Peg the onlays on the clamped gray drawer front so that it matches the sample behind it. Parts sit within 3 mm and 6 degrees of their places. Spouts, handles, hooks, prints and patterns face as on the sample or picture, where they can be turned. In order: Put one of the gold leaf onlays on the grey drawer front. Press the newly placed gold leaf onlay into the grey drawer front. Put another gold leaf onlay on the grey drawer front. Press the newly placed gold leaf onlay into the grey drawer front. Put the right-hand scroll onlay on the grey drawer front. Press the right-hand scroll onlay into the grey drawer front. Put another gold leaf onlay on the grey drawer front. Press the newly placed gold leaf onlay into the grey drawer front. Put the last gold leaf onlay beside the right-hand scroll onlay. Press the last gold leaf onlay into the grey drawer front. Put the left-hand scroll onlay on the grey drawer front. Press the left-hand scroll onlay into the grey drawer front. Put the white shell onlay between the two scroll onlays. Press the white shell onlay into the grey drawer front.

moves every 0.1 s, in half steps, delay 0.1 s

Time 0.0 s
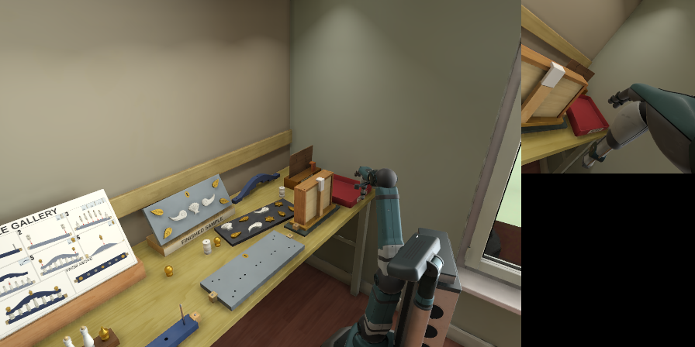C525 R604650538497588548503452588096t515488623i521606624m504606625e608699451

hold
Rm500498500
Ri498500500m500481499
Ri496500500m500456485
Ri495500500m501445462
Rm502459456
Ri498500500m502483469
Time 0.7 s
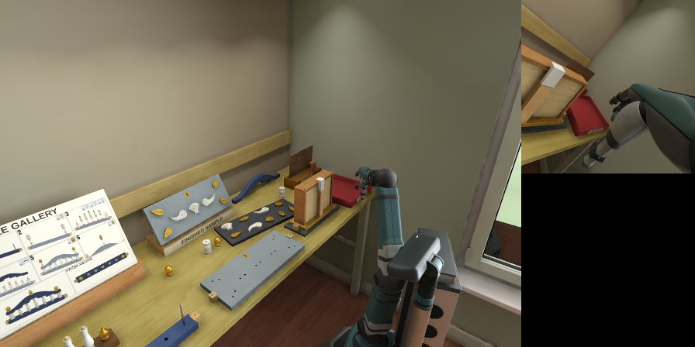C525 R604650538497588548503452588073t515488623i516605624m505548591e608699451

Rm501496487
Rm500499494
Rm500500495
R500498500
R500494500e500494500
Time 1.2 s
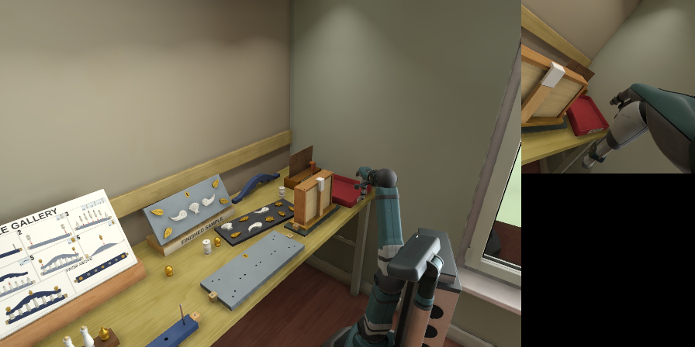C525 R604650538497588548503452588072t515488623i516605624m506544574e608699451

R500486500e499486498
R500480500e501478497
R500474500e499472498
R500468500e499466498
R500462500e500460500
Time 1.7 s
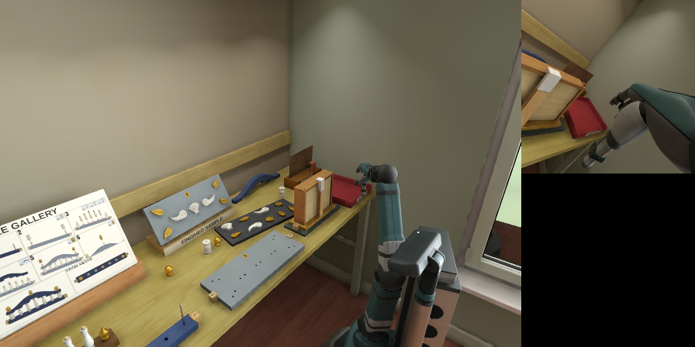C525 R604644538497588548503452588072t515488623i516605624m506544574e608693451

R500456500e500458504
R501450502e500456513
R501450502e500456513
R500454500e500456509
R499458498e500458500
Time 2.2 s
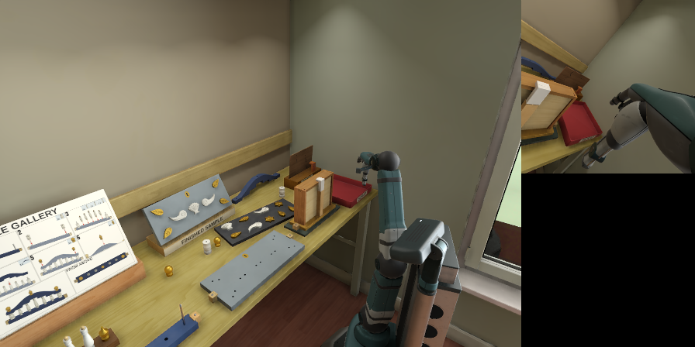C525 R604631538498588548503452588072t515488623i516605624m506544574e608681453

R500460500e501460497
R500458500e499458498
R500458500e500458500
R500458500e501458502
R500460500e500460500
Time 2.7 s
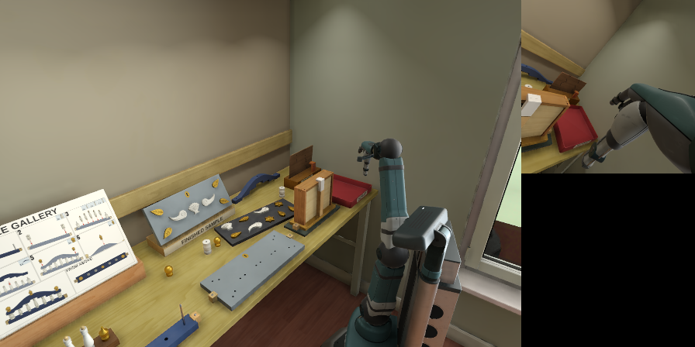C525 R604620538497588548503452588072t515488623i516605624m506544574e608670454

R501462502e501460497
R500458500e500458500
R500458500e500458500
R500460500e501458497
R500460500e500460496
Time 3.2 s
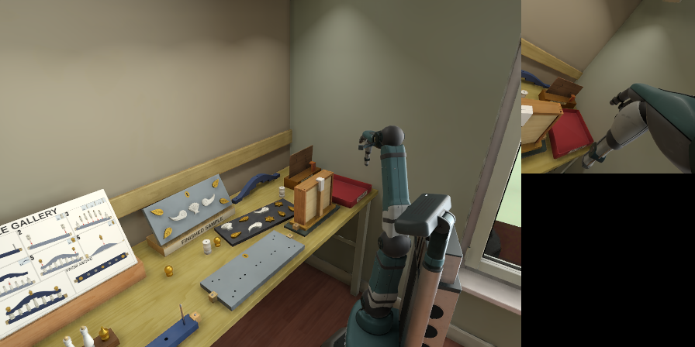C525 R604609538497588548503452588072t515488623i516605624m506544574e608659453

R500456500e501458502
R500456500e501458502
R500460500e499458498
R500460500e501458497
R501460502e501458497
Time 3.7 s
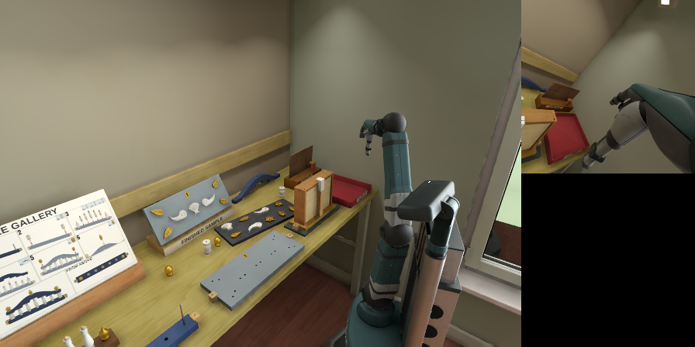C525 R604598538497588548503452588072t515488623i516605624m506544574e608648453

R501456502e501458502
R500458500e500458500
R500460500e501460497
R500456500e501458502
R500458500e500458500
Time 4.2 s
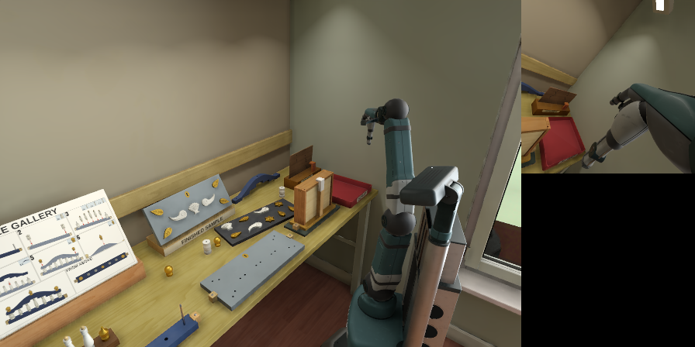C525 R604586538498588548503452588072t515488623i516605624m506544574e608637454

R500458500e500458500
R500460500e501458497
R500458500e499458498
R500458500e500458500
R500458500e500458500
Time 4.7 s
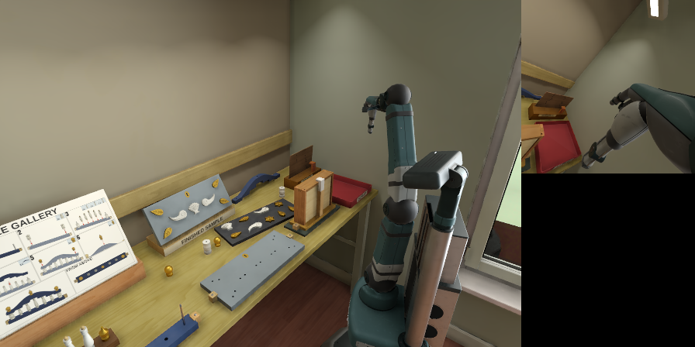C525 R604575538497588548503452588072t515488623i516605624m506544574e608625453

R500458500e501458502
R500458500e500458500
R500458500e500458500
R500460500e501458497
R500460500e499458498
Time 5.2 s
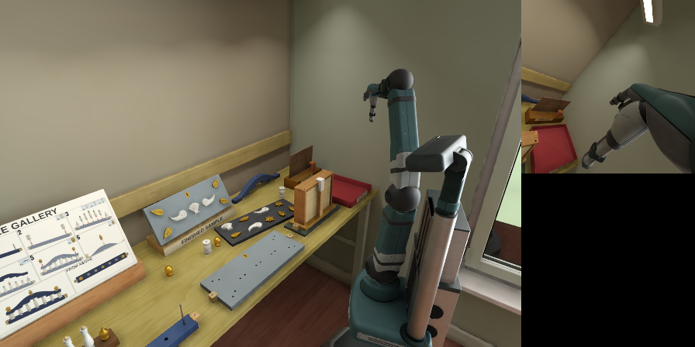C525 R604564538497588548503452588072t515488623i516605624m506544574e608614453

R500458500e499458498
R501458502e500458500
R500460500e501458497
R500464500e500460491
R500470500e500462482
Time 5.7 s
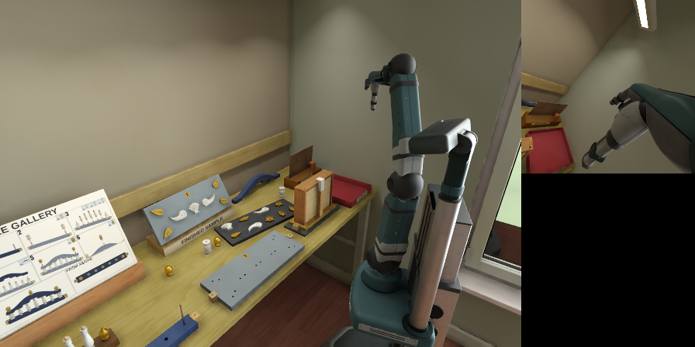C525 R604553538497588548503452588072t515488623i516605624m506544574e608603452

R500478500e500472487
R500484500e500482496
R500490500e501492502
hold
hold
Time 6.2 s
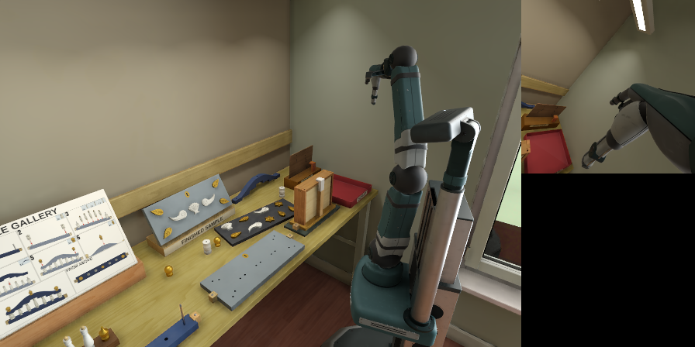C525 R604550538497588548503452588072t515488623i516605624m506544574e608599450

hold
R500498500
R500492500e501492502
R500482500e500482500
R501472502e499470498
R501462502e500462500
R500454500e500456504
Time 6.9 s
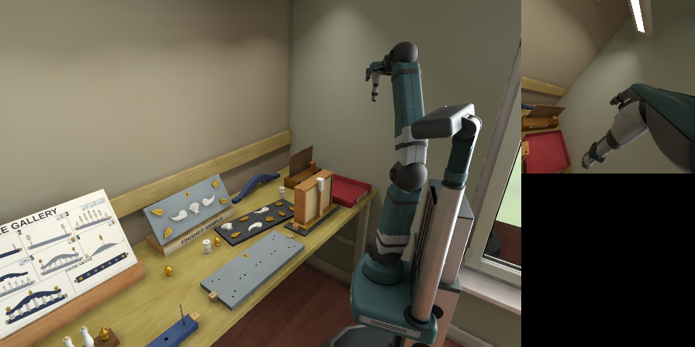C525 R604545538498588548504452588072t515488623i516605624m506544574e608593451

R500448500e500454513
R500446500e500454518
R499452503e500456509
R500458500e499458498
R499458498e499458498
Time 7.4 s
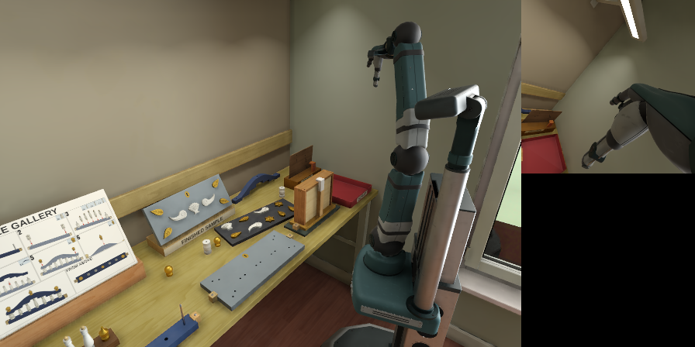C525 R604532539497588548503452588072t515488623i516605624m506544574e608581453

R500460500e501458497
R501460502e500458500
R500460500e499458498
R500456500e501458502
R500458500e499458498
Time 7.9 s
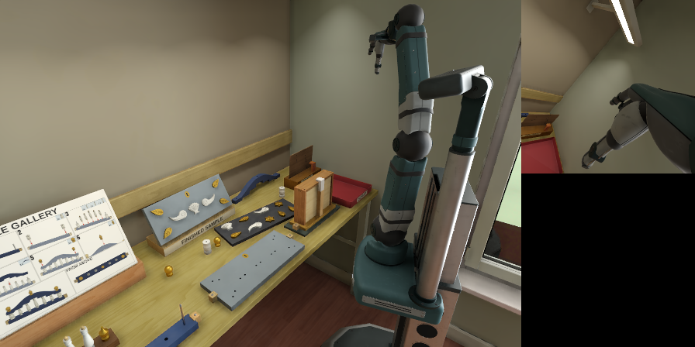C525 R604521538497588548503452588072t515488623i516605624m506544574e608570453

R500458500e500458500
R500456500e499458503
R500458500e499458498
R501460502e500458496
R500456500e500458500
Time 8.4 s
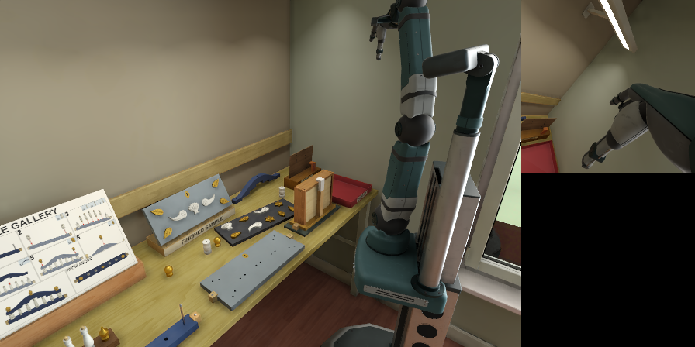C525 R604510538497588548503452588072t515488623i516605624m506544574e608559453

R500456500e500458500
R500458500e500458500
R500460500e499458498
R500460500e501458497
R500458500e500458500
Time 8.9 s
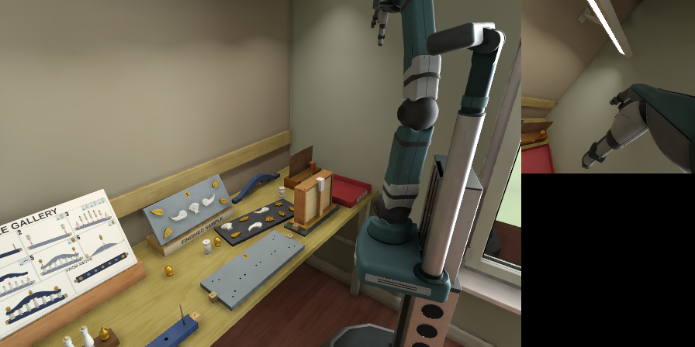C525 R604498538497588548503452588072t515488623i516605624m506544574e608547453

R500460500e501458497
R500468500e499462485
R500478500e500470482
R500488500e500484491
Re500494500
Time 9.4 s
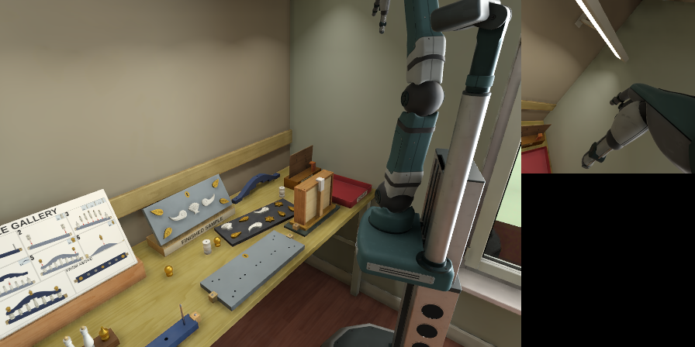C525 R604490538497588548503452588072t515488623i516605624m506544574e608539450

hold
R500498500
hold
hold
R492510502494498501500t500511501i500489501
R484524504487494502500
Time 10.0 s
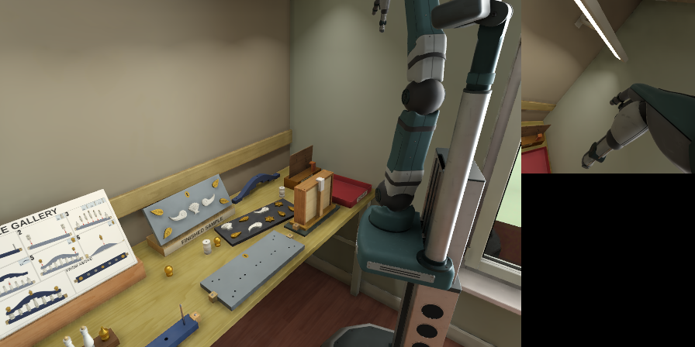C525 R603490538497588548503453588071t515488623i516605624m506544574e608539451

R473542505479490502500t500514501i500487501
R462556505472488503500t500512500i500487500
R452570506468486503500t500513500i500487500
R445580507468484503500t500512500i500488500
R443584506469484500500t500512500i500489500
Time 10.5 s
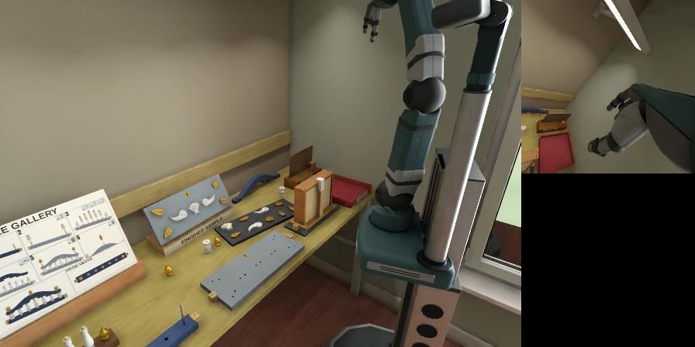C525 R594505539492596526494474596039t515509624i516582625m506544574e610539452

R443584506468484498500t500509500i500495500
R441582507470484497500t500502500i500496500
R441584507474486497500t500502500
R439584504477486498500i500497500
R440584501481486498500t501512498i501487498m500500498
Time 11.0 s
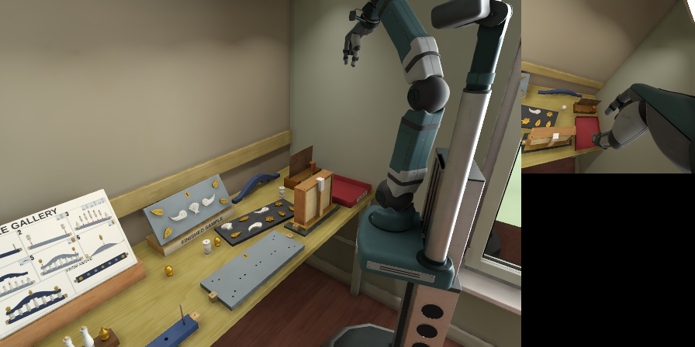C525 R580528540492600498481500598025t515518625i516574625m506544574e613539453

R439584504483488497500t500504499i500496499m500499500
R439584504483490497500t500499500i499503500m500500501
R439584504486490498500
R441584503491490500500
R442584500495490503500
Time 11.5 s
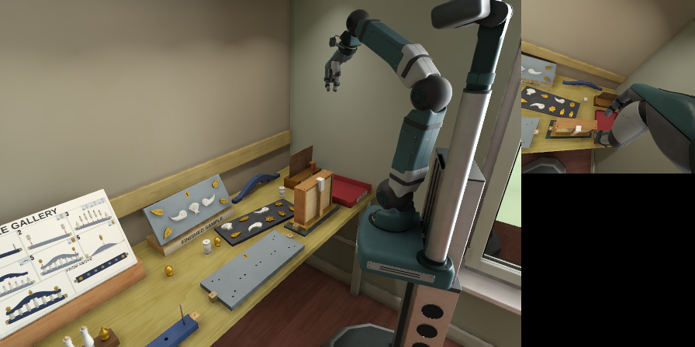C525 R564551541495598483470515594022t515521624i515572625m506544574e615539454

R441582498497492504500
R442582500499492503500
R442584500501492506500
R442584500506492508500
R444584499508492512500
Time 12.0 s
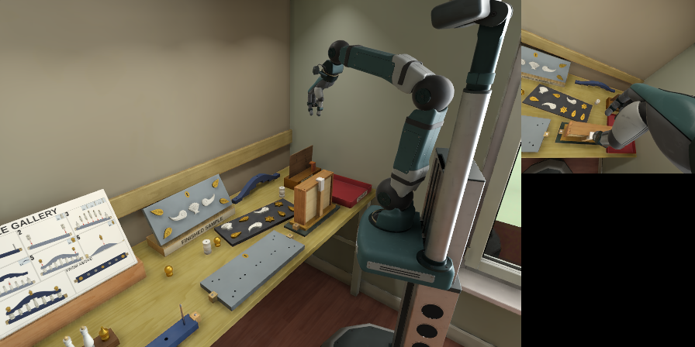C525 R549573541494598481462516591023t515521624i515573625m506544574e617539455

R444584499509494513500
R444584499509494513500
R445584501504494507500
R443584502496496502500
R441584503492496497500
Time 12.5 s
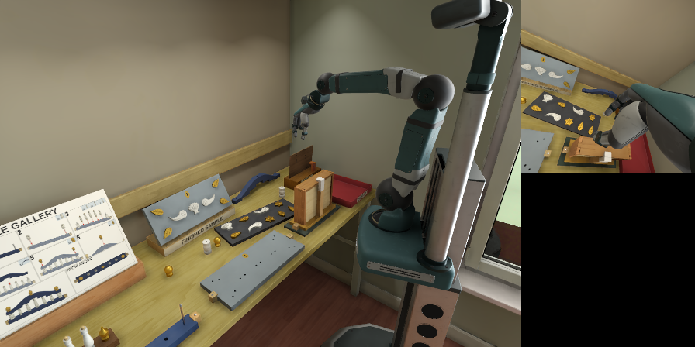C525 R535596541487598485456508589023t515521624i515573625m506544574e615538460

R441584503489496496500
R443584502489496496500
R441584503490496494500
R441586503490498494500
R443584502490498494500
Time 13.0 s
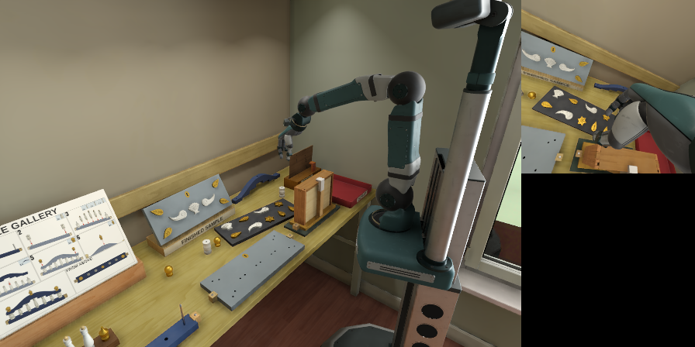C525 R519619542493597475453519586023t515521624i515573625m506544574e600538475

R449576501491498496500
R456566502493498495500
R465550502494500496500
R476532501
R490516498
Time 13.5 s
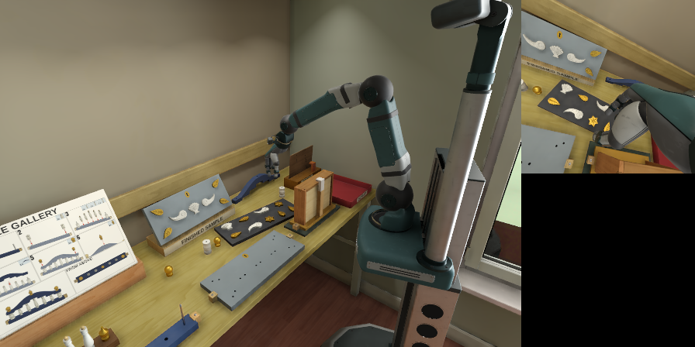C525 R508636542498595468454528584023t515521624i515573625m506544574e587542485

R497504499500500500500
hold
hold
R495510503501500502500
R487522506502500504500
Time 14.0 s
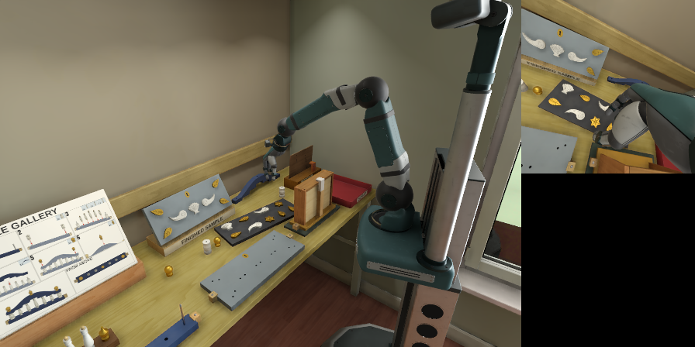C525 R507638542498595468454528584023t515521624i515573625m506544574e586542486

R477542512504502507500
R468558516505502511500
R462572522506504513500
R458580523506504513500
R456584524507504514500
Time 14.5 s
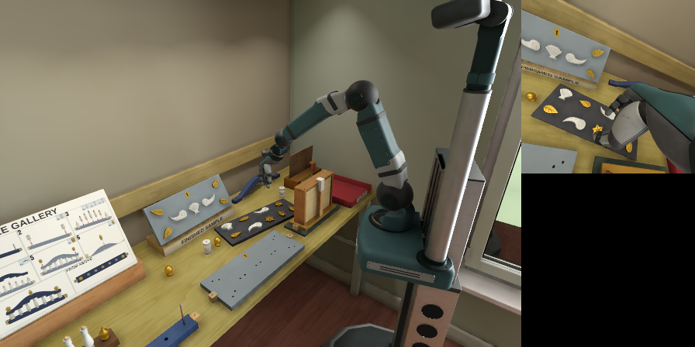C525 R499652547490595472454521586023t515521624i515573625m506544574e576548494

R454584523507502514500
R454582523507502514500
R454584525508504516500
R457584526508504516500
R456582524507504514500
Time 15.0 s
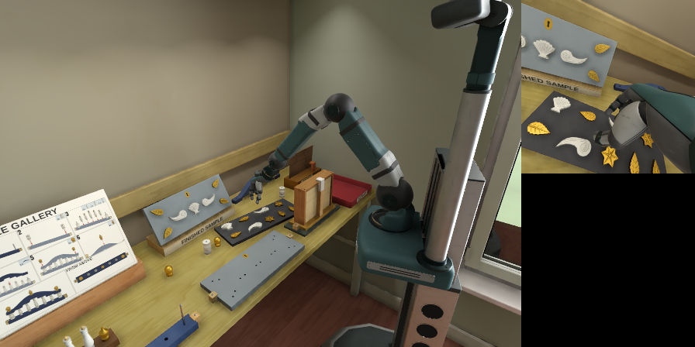C525 R486674553478595478454510588023t515521624i515573625m506544574e561561504

R460572522507504514500
R465560520506504513500
R474548515504502509500
R483538511504502507500
R491522504
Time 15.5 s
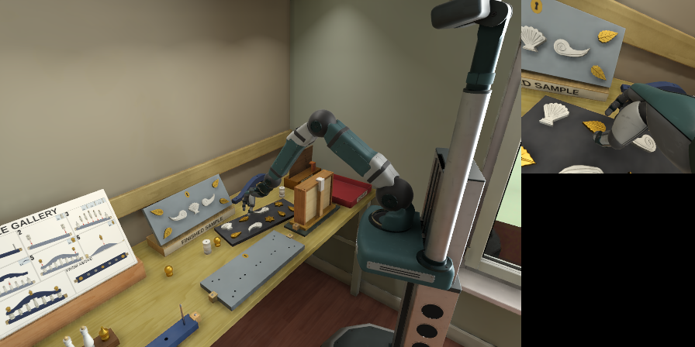C525 R477691558468593483456501590023t515521624i515573625m506544574e552574510

hold
hold
hold
R501512502502498499500
R499522503501496497500
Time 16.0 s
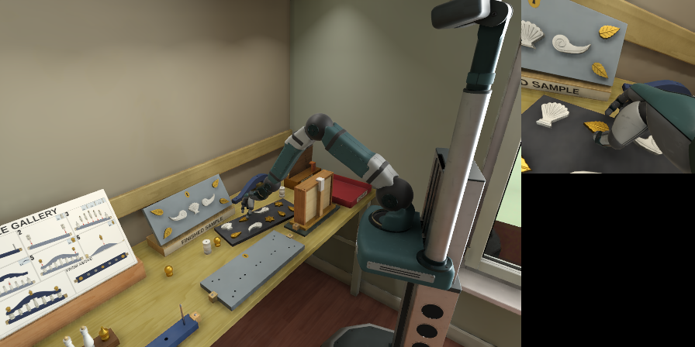C525 R476693559467593484456500590023t515521624i515573625m506544574e551575511

R498524501501498497500
R500518500
R500514500
R501510502
hold
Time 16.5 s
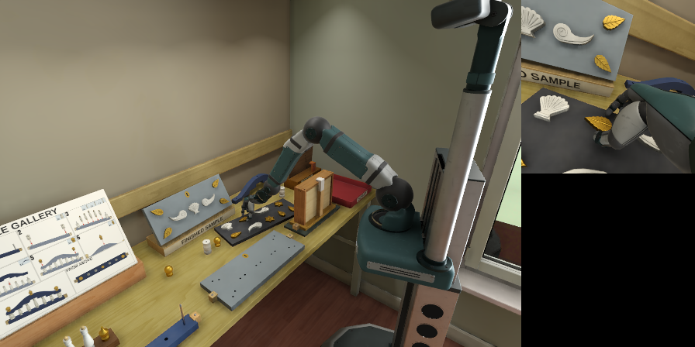C525 R476698559468593484455500589023t515521624i515573625m506544574e549579512

hold
hold
R500504500t499505500i500496500
hold
R500506500i500496500
Rt500505500i500496500
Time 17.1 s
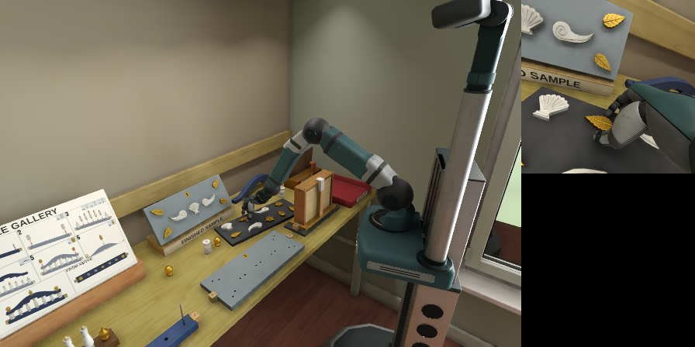C525 R476698559468593484455500589019t516522624i515570625m506544574e549579512

Ri500496500
Rt500505500i500496500
Rt499506500i500498500
Rt499506500i500501500
Rt499507500
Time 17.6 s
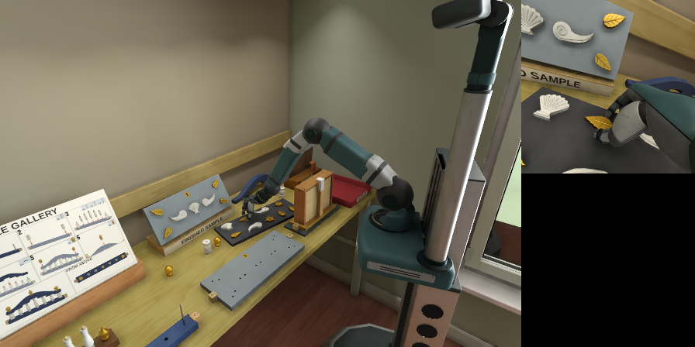C525 R476698559468593483455500589016t516525625i515567626m506544574e549579512

Rt499508499
Rt499507498i500494499m500500499
Rt500512496i501488497m500500497
Rt500516495i502484495
Ri502486496m500500497
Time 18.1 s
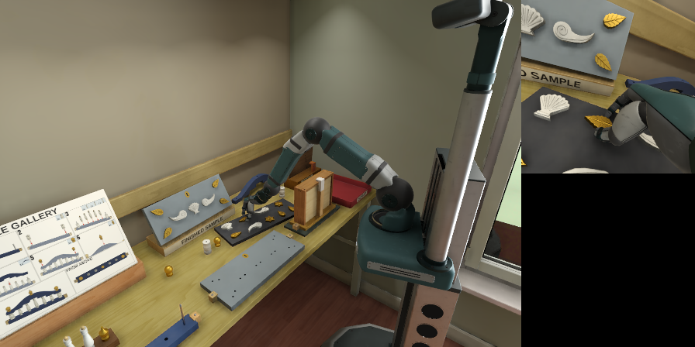C525 R476698559468593483455500589012t516527624i515566625m506544572e549579512

Rm500500497
Rm500500497
Rm500500497
hold
Rm500500497
hold
Rm500500497
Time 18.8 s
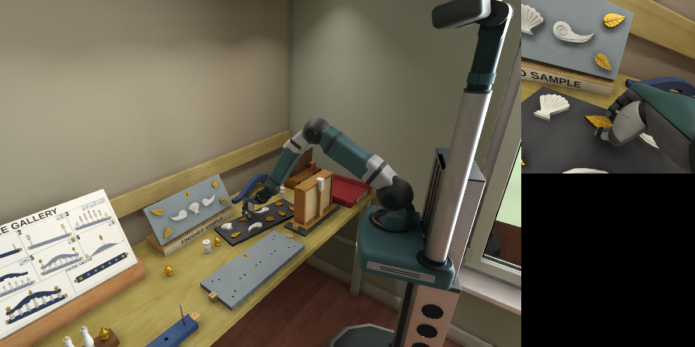C525 R476698559468593483455500589012t516527624i515566625m506544566e549579512

R501502502
R500492500m500501498
R499478498
R500462487500498500500t500511498i502491498m500501498
R499456471500496500500t500507499i501494499m500500499
R498458447500492500500
